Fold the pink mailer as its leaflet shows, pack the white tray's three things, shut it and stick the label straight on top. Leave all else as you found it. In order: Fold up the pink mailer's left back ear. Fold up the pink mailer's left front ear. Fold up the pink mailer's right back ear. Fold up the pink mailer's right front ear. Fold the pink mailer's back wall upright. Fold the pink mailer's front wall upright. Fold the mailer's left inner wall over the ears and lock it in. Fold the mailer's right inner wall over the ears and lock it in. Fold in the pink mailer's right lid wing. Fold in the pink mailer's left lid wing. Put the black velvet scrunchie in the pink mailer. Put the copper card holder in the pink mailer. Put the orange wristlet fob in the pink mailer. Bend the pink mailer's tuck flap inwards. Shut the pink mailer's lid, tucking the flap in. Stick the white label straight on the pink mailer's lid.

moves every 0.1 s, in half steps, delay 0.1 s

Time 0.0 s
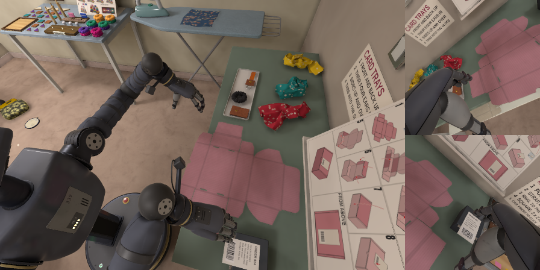C556 R499645276500600500599500484096t515488623i521606624m504606625r487607622l472604602e440618209 L476647384500600500401500516096t515512623i521394624m504394625r487393622l472396602e405652422

hold
B500500498
B501500492
B502500483
L501500498 B503500474
R502500496 L502500496 B504500467
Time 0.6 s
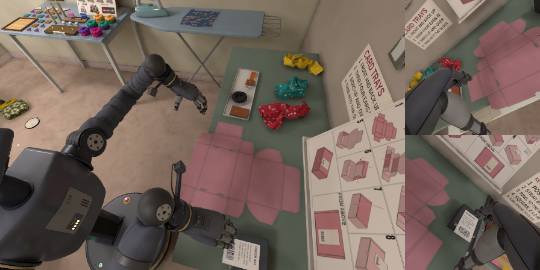C556 R499645271500600500598500481096t515488623i521606624m504606625r487607622l472604602e439618207 L480647380500600500402500519096t515512623i521394624m504394625r487393622l472396602e408652420

R500500496 B505500459
B505500452
B506500446
L502498496 B507500441
B508500435
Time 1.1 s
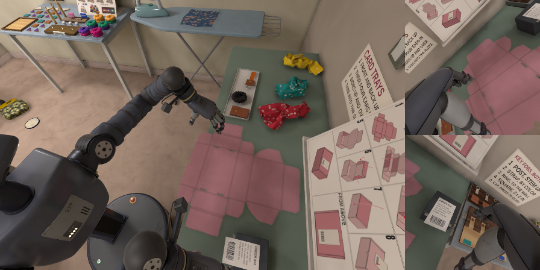C556 R496645245500600500593500464096t515488623i521606624m504606625r487607622l472604602e426618194 L497647356500600500407500536096t515512623i521394624m504394625r487393622l472396602e431652410

R499500497 B508499430
B508499426
B509499423
B509499421
B509499419
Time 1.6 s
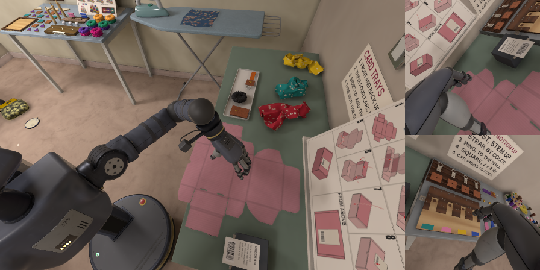C556 R482645207500600500579500439096t515488623i521606624m504606625r487607622l472604602e402618177 L515646313500600500421500561096t515512623i521394624m504394625r487393622l472396602e465651384

L498500499 B509499418
B510499418
B509499420
B509499422
B509499424
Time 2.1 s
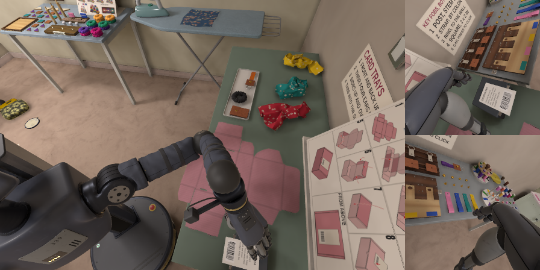C556 R456645170500600500557500418096t515488623i521606624m504606625r487607622l472604602e370618167 L519647261500600501443499582096t515512623i521394624m504394625r487393622l472396602e494651344

B508499428
B507499432
B507499437
B507499443
B506499449
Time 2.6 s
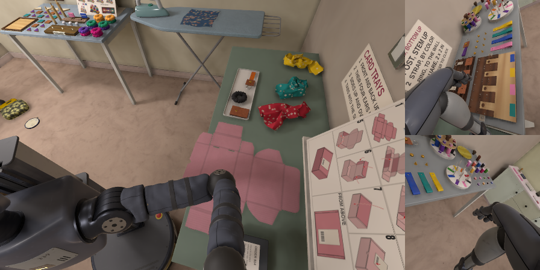C556 R425645147500600500533500406096t515488623i521606624m504606625r487607622l472604602e340618167 L510647219500600501467499594096t515512623i521394624m504394625r487393622l472396602e508651304

R502500501 B505499455
L501500503 B504499463
B503500471
L501500503 B502500478
B502500485
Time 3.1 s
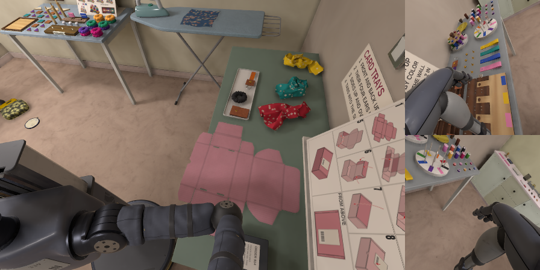C556 R406645138500600500519500402096t515488623i521606624m504606625r487607622l472604602e324618170 L500647197500600501481500598096t515512623i521394624m504394625r487393622l472396602e511652279

R504500502 L501500503
R502500501 B496500498
B487500498
B477500496
L497494507 B468500493
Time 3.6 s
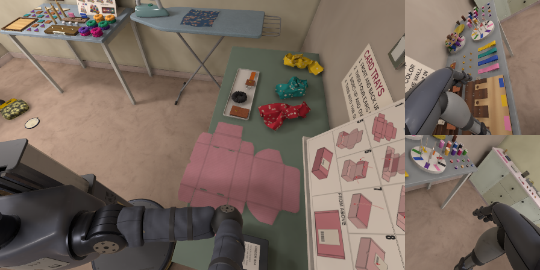C556 R403646140500600500517500401096t515488623i521606624m504606625r487607622l472604602e321618173 L499647197500600501483499599096t515512623i521394624m504394625r487393622l472396602e510652277

B460500491
B453500489
B446500489
B441501488
B437501488
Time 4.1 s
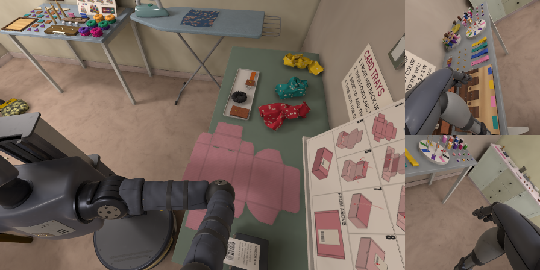C556 R395646165500600500514500401096t515488623i521606624m504606625r487607622l472604602e315618197 L492647219500600501486499599096t515512623i521394624m504394625r487393622l472396602e507652296

R499498502 B434501489
B432501490
B432501489
B433501489
B436501490
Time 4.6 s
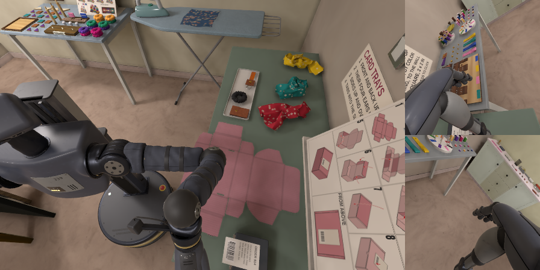C556 R385645200500600500510500401096t515488623i521606624m504606625r487607622l472604602e305618236 L484646250500600500490500599096t515512623i521394624m504394625r487393622l472396602e502652326

B441501491
B446501492
B452500493
B460500495
B469500495
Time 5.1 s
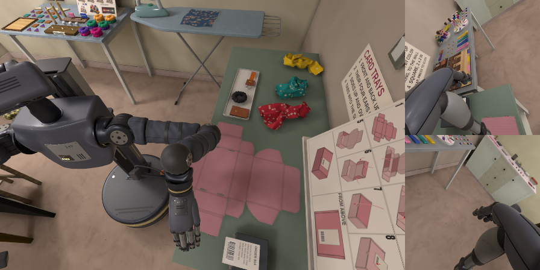C556 R377645230500600500507500400096t515488623i521606624m504606625r487607622l472604602e299618269 L478646277500600500493500600096t515512623i521394624m504394625r487393622l472396602e498652353

B477500496
B486500498
hold
B500500506
B501500514
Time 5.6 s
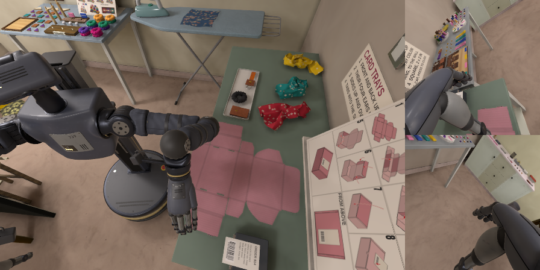C556 R375645239500600500506500400096t515488623i521606624m504606625r487607622l472604602e297618281 L476646284500600500494500600096t515512623i521394624m504394625r487393622l472396602e497652362

B501500523
L502500505 B501500531
R503498503 B500500539
B500500545
B501500551
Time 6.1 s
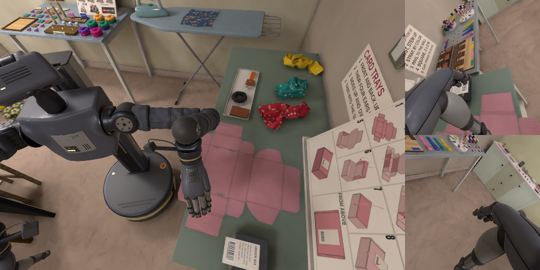C556 R391645241500600500517500401096t515488623i521606624m504606625r487607622l472604602e307618276 L487647297500600501483500599096t515512623i521394624m504394625r487393622l472396602e499653374

L501498503 B501500557
B501500562
R502500501 B501500567
B501500572
B501500576
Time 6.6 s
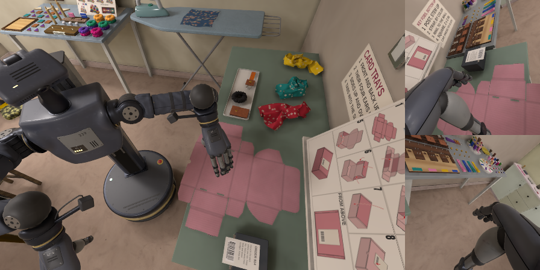C556 R423645252500600500539500408096t515488623i521606624m504606625r487607622l472604602e332618266 L503647329500600501461500592096t515512623i521394624m504394625r487393622l472396602e496653405

L499500502 B502500578
B502500580
B501500581
R499498502 B501500582
B501500581
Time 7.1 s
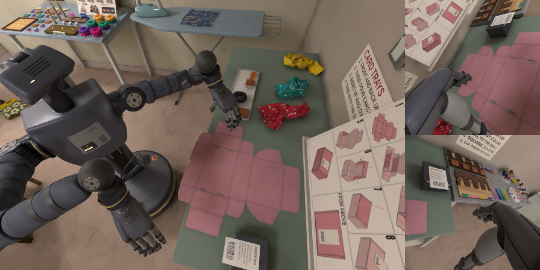C556 R459645276500600500565500424096t515488623i521606624m504606625r487607622l472604602e367618263 L511647374500600501435500576096t515512623i521394624m504394625r487393622l472396602e483653444

B501500580
B501500578
B502500575
B502500571
B501500567
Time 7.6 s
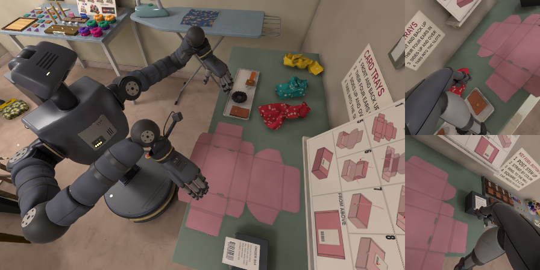C556 R485645310500600500585500447096t515488623i521606624m504606625r487607622l472604602e402618270 L506647419500600500415500553096t515512623i521394624m504394625r487393622l472396602e458653478

B501500562
R498500499 B501500556
R499500497 B501500550
B501500543
R499500497 L501498498 B500500535
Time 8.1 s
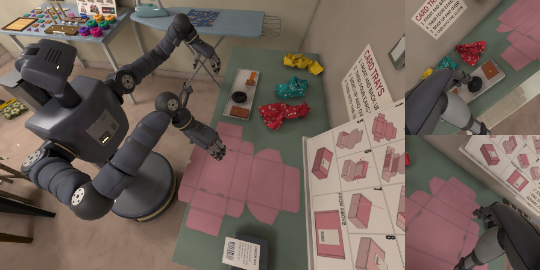C556 R497645339500600500594500466096t515488623i521606624m504606625r487607622l472604602e426618283 L494647450500600500406500534096t515512623i521394624m504394625r487393622l472396602e433653498

L502500496 B500500528
B500500520
R499500497 B501500512
R500500496 L501498498
hold
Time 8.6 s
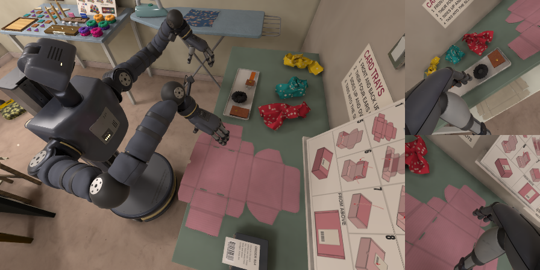C556 R500645350500600500597500474096t515488623i521606624m504606625r487607622l472604602e435618289 L488647461500600500403500526096t515512623i521394624m504394625r487393622l472396602e421653504

hold
L498500499
hold
hold
hold
hold
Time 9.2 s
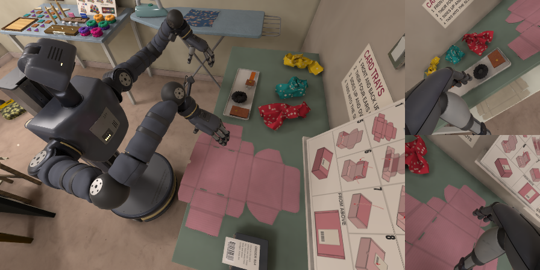C556 R500645350500600500597500474096t515488623i521606624m504606625r487607622l472604602e435618289 L489647460500600500403500526096t515512623i521394624m504394625r487393622l472396602e421652504

hold
Lt501500500i500499500
Lt520488503i501493497m500496500r500499500
Lt550458495i502483492m500486497r499491497l499498499
Lt558429477i504469479m500466488r498484494l495492495
Lt533413458i504471478m500466485r496471483l491486489
Lt493423456m500473483l491486486
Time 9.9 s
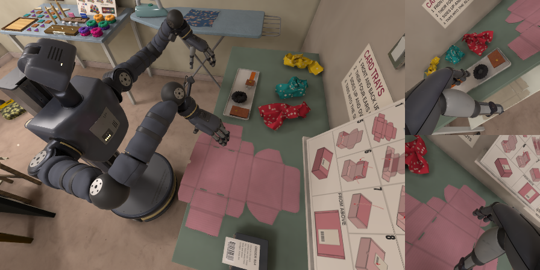C556 R500645350500600500597500474096t515488623i521606624m504606625r487607622l472604602e435618289 L489647460500600500403500526082t565474619i523378616m504376622r487384619l470393601e421652504

Li502491491r498486489l494491490
Lt483481489m501494494r499495495l497496495
Lt495500502i497509508m500508506r499500500
Lt496514510i491539523m499548521r500522513l499508505
Lt488529513i491570523m500592502r504573512l505544514
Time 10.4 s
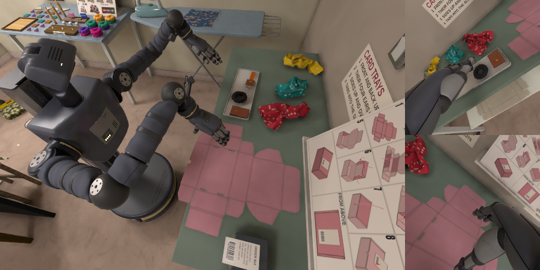C556 R500645350500600500597500474096t515488623i521606624m504606625r487607622l472604602e435618289 L489647460500600500403500526026t559399576i525364605m504351607r483361603l462381591e421652504

Lt476540507i496571512m502591463r507593476l514574493
Lt469541496i500549499m503554453r506568449l514565465
Lt478528492r503526453l518530457
Lt487515496i500504499m501502491r501503479
Lt493504496i500502499m500500495l501500493
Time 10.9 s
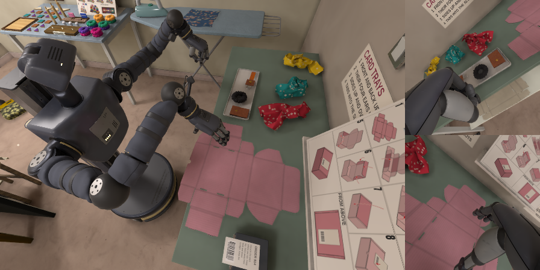C556 R500645350500600500597500474096t515488623i521606624m504606625r487607622l472604602e435618289 L489647460500600500403500526000t529449585i517450625m506456580r490460572l477461569e421652504

Rt501500500i500501500 Lt496502497i500503499m500500496l500500498
Rt520512503i501507497m500504500r500501500 Lt498502499i500502499
Rt550542495i502517492m500514497r499509497l499502499 Lt499502498i500501500
Rt558571477i504531479m500534488r498516493l495508495
Rt533588458i504529478m500533485r496529483l491514489 Lt500500499
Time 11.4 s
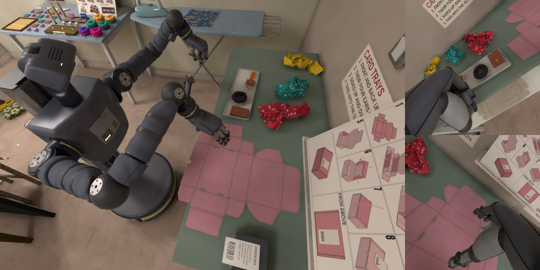C556 R500645350500600500597500474095t539502625i522611622m504612625r487609621l472605602e435618289 L489647460500600500403500526000t521456581i517452625m506457575r490460566l478461560e421652504

Rt493577456m501527483l491514486
Ri502509491r497519484l494509490
Rt483518490m500508492l497504495
Rt494501501i497491508m499494505r499503497
Rt496485510i491461523m499454521r500479515l499492505
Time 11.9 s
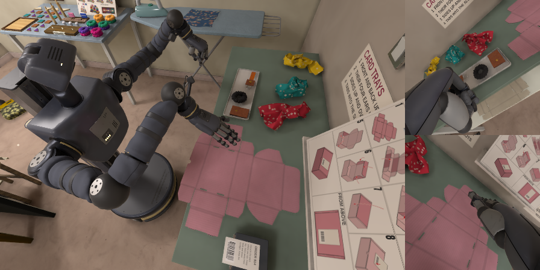C556 R500645350500600500597500474029t560601576i526638603m505651605r483642600l462619591e435618289 L489647460500600500403500526000t521456580i517452625m506457575r490460566l478461560e421652504

Rt488471513i491430523m500409505r504426517l505456514
Rt477460506i496429512m502408466r507403481l514426493
Rt471460496i500451499m503444449r507427453l514435465
Rt477470492m502483465l518470457
Rt487484497i500496499
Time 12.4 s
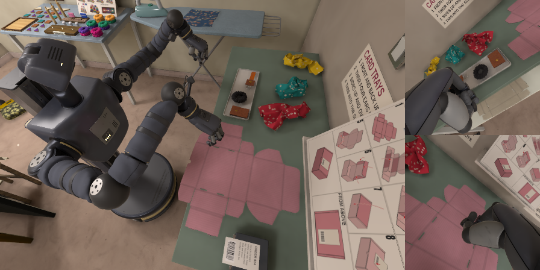C556 R500645350500600500597500474000t536561587i517556627m506546586r489544589l472544585e435618289 L489647460500600500403500526000t521456580i517452625m506457575r490460566l478461560e421652504

Rt494495497i500498499r500499493l501500493
Rt498499499m500500499r500500495l500500498
R499500502502500501500t498499497
R498504510508500501500i500498500
R499508519517500501500i500498500e500508494
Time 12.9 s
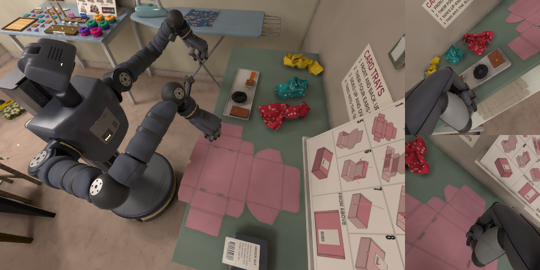C556 R500645350500600500597500474000t523545582i517548624m506544574r490540567l478539560e435618289 L489647460500600500403500526000t521456580i517452625m506457575r490460566l478461560e421652504

R499510528525500502500e499508491
R496510537533502505500i500501500e499512491
R492510546542502509500e502520490
R491506555550504510500i500502501e500522485
R488500562557508513500e497520481
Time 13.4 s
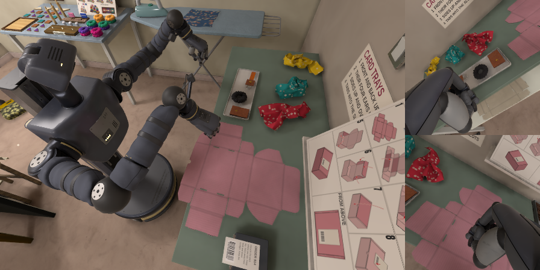C556 R499648360496596527596511475000t521544580i518546624m506544574r490540566l478539560e435621287 L489647460500600500403500526000t521456580i517452625m506457575r490460566l478461560e421652504

R484492565566510518500e499528482
R483478567573512521500e498532480
R482464564579516528500e498534480
R484448556587518536500e494536474
R487434542590520543500e495540476
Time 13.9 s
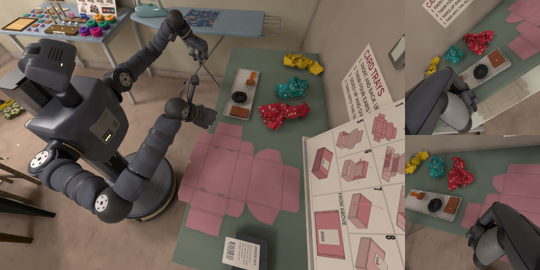C556 R494642380487559580588544482000t521544580i518547624m506544574r490540566l478539560e435628282 L489647460500600500403500526000t521456580i517452625m506457575r490460566l478461560e421652504

R493420527594522549500e493544475
R503412508599524558500e489544474
R516406483601522565500e487546473
R528408458603522570500e486544477
R541416432606520574500e483548473
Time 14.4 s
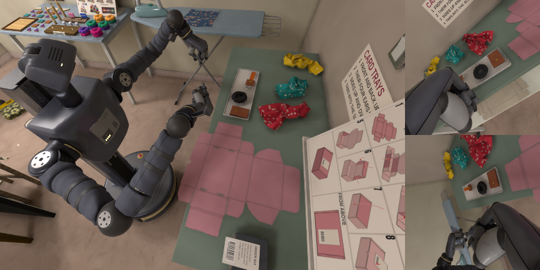C556 R494617386501469595554580526000t521544580i518547624m506544574r490540566l478539560e432639275 L489647460500600500403500526000t521456580i517452625m506457575r490460566l478461560e421652504

R551432408607518576500e482550475
R561454389608518579500
R565480373610516580500
R565506362611514578500
R563532357610514575500
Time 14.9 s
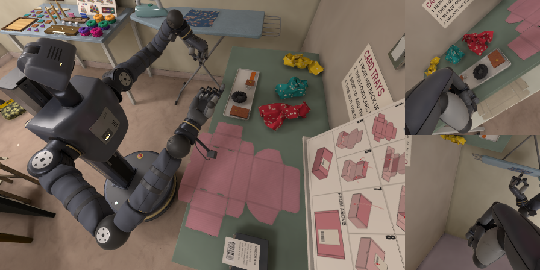C556 R512599357560425526513542590000t521544580i518547624m506544574r490540566l478539560e427651268 L489647460500600500403500526000t521456580i517452625m506457575r490460566l478461560e421653504

R555560360607516570500e475544481
R545582365605518565500e473538480
R530598374602520561500e473538482
R517610386598524557500e474534485
R502620399593526553500e474530485
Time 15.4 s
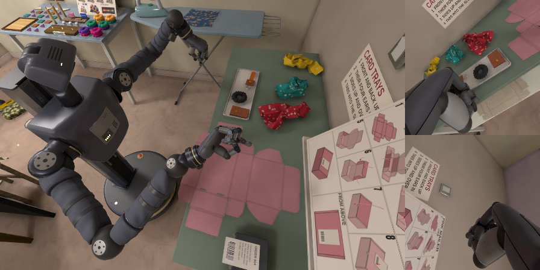C556 R527619317592489463528455585000t521544580i518547624m506544574r490540566l478539560e420662263 L489647460500600500403500526000t521456580i517452625m506457575r490460566l478461560e421652504

R490620414586528548500e474526485
R478618426577530544500e477524488
R470610440569532541500e479520489
R464602451563532537500e480518492
R460592460554530533500e480516492
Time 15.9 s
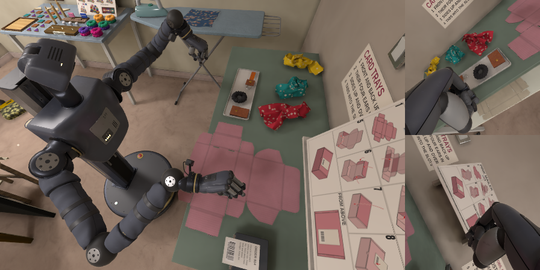C556 R522654294570560461571433523000t521544580i518547624m506544574r490540566l478539560e413669259 L489647460500600500403500526000t521456580i517452625m506457575r490460566l478461560e421652504

R459580468544528529500e482510491
R460568475537526526500e487510495
R465556481530522523500e489510495
R469542485523518518500e491506496
R476532490516514513500e494504498
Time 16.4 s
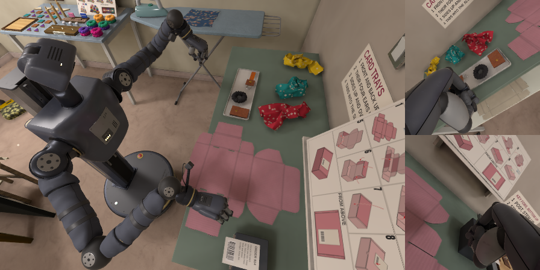C556 R511677286542588478586454478000t521544580i518547624m506544574r490540566l478539560e408673257 L489647460500600500403500526000t521456580i517452625m506457575r490460566l478461560e421652504

R484520496511510509500
R492510499
hold
hold
hold
L503502499
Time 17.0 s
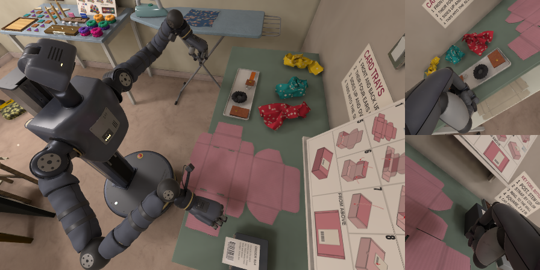C556 R507682285534593484587462468000t521544580i518547624m506544574r490540566l478539560e406674256 L489647460500600500403500526000t521456580i517452625m506457575r490460566l478461560e421652504

L511510500498496499500
L522520498496494500500e509520495
L535532493494490500500e521530487
L548544487492488499500e527538481
L560554481490486498500e529544477
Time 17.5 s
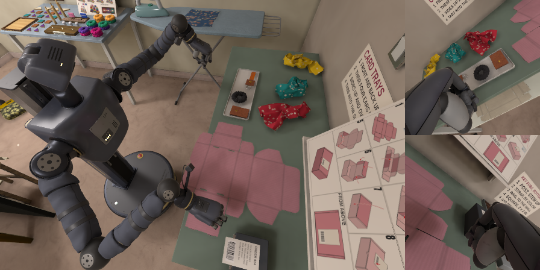C556 R507682285534593484587462468000t521544580i518547624m506544574r490540566l478539560e407674256 L495652459500600497402501520000t521456580i517452625m506457575r490460566l478461560e423656503

L567562469491486496500e536548469
L572568456493486495500e541552463
L577570439494488493500e546550456
L578568422497490492500
L574562405498494488500
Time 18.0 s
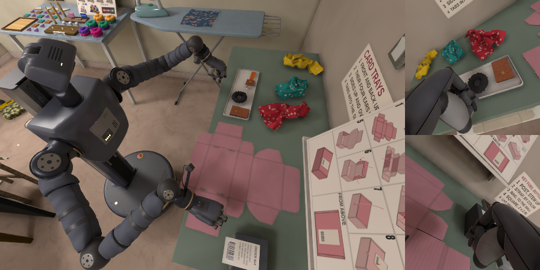C556 R507682285534593484587462468000t521544580i518547624m506544574r490540566l478539560e407674256 L514670447504599490400505508000t521456580i517452625m506457574r490460566l478461560e434669494

L570554388502498486500e555538434
L561544378503500482500e555522434
L551530372504504480500e551516432
L540518371506508479500e550512430
L531508377507510477500e544506434
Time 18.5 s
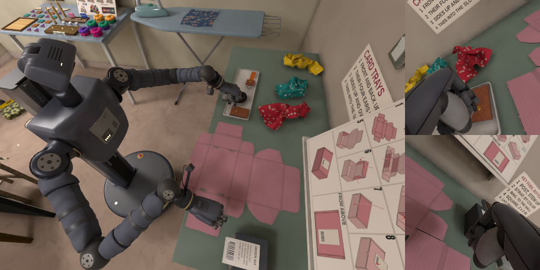C556 R507682285534593484587462468000t521544580i518547624m506544574r490540566l478539560e407674256 L532682415518598492402519509000t521456580i517452625m506457575r490460566l478461560e450677476

L521502385505510476500e537502442
L513498399505510478500e529498449
L507496421505508483500e524496458
L502494442503506488500e517496470
L499496465501504492500e509498482
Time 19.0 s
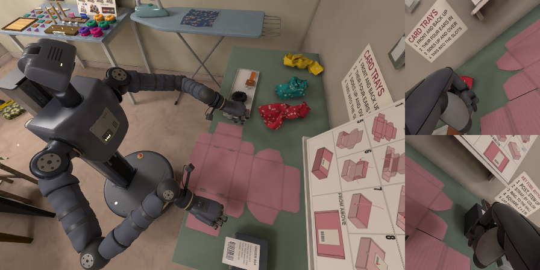C556 R507682285534593484587462468000t521544580i518547624m506544574r490540566l478539560e407674256 L537682388535594496408535519000t521456580i517452625m506457574r490460566l478461560e460677460

L500498485
hold
hold
hold
Le494520489
Le488542471
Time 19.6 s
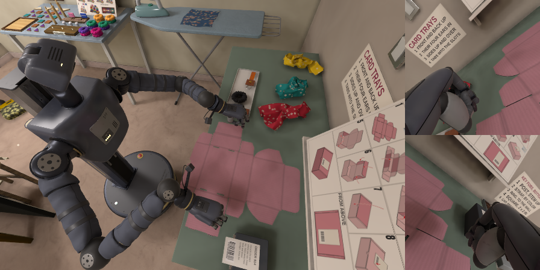C556 R507682285534593484587462468000t521544580i518547624m506544574r490540566l478539560e407674256 L537682385538593496410538520000t521456580i517452625m506457574r490460566l478461560e461677458

Le484554459
Le483554452
Le483552447
Le482548443
Le481544440
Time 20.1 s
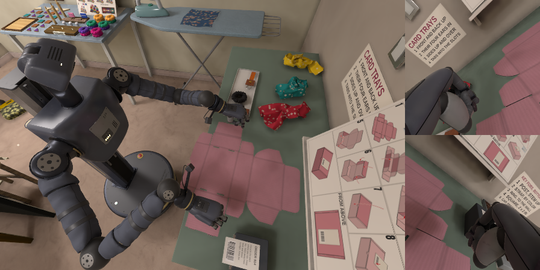C556 R507682285534593484587462468000t521544580i518547624m506544574r490540566l478539560e406674256 L537682385537593495409537520000t521456580i517452625m506457574r490460566l478461560e457690447

Le482536443
hold
L500500500
hold
hold
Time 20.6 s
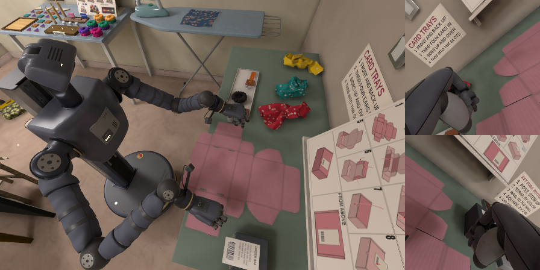C556 R507682285534593484587462468000t521544580i518547624m506544574r490540566l478539560e407674256 L537682385537593495409538520000t521456580i517452625m506457574r490460566l478461560e454697436

hold
Re501510507
Re505528519
Re506548533
Re509558542
Re509556547
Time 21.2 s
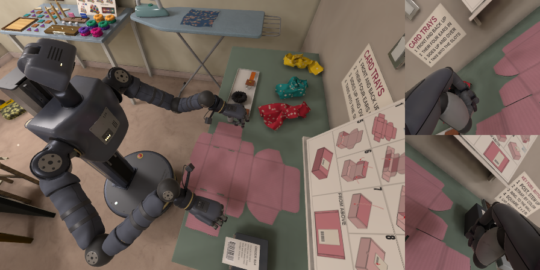C556 R507682285534593484587462468000t521544580i518547624m506544574r490540566l478539560e407680260 L537682385537593496410538520000t521456580i517452625m506457574r490460566l478461560e454697436

Re509554551
Re511550557
Re512546559
Re510532545
hold
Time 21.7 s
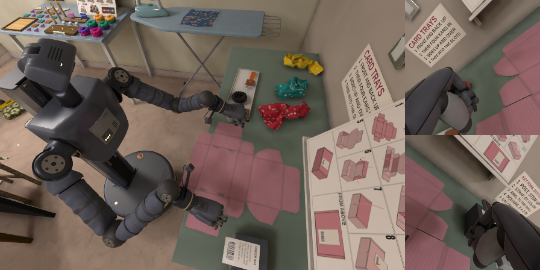C556 R507682285534593484587462468000t521544580i518547624m506544574r490540566l478539560e410694274 L537682385537593496410538520000t521456580i517452625m506457574r490460566l478461560e454697436

hold
R510520502503502508500 L510520496503500514500
R523540503505502515500 L520540493506502528500
R529548503506500518500 L525548491507502531500
R527546502507500516500 L523546492508500529500
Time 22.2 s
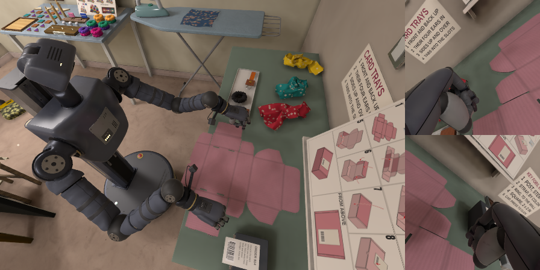C556 R509686286529595485589468466000t521544580i518547624m506544574r490540566l478539560e412696278 L539686384528596497406527521000t521456580i517452625m506457574r490460566l478461560e456695434

R518538503504502510500 L514538493504500521500
R509530499502502505500 L508530497502500512500
R504526500501500503500 L504524500502500505500
R501522498 L500520500
R500512500 L500512500
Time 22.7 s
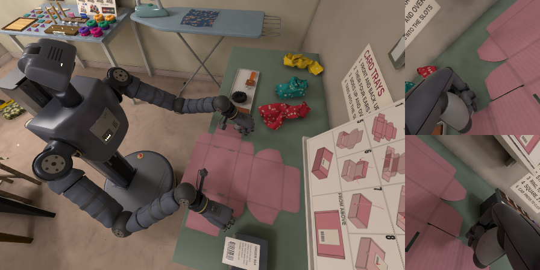C556 R513697286519597488591478465000t521544580i518547624m506544574r490540566l478539560e414696281 L542697383510599501403510522000t521456580i517452625m506457574r490460566l478461560e459692430

hold
hold
hold
R498504499 L500504500
R498508499 L500508500
R500508500 L498508499
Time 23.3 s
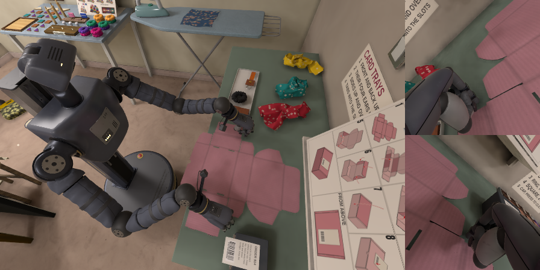C556 R513698286520597489591477465000t521544580i518547624m506544574r490540566l478539560e413696281 L543698383511599501403510522000t521456580i517452624m506457574r490460566l478461560e458692430

hold
R501508498i499500500 L500508500
hold
R500508500
R496508509 L493506501
R491506522 L482506508
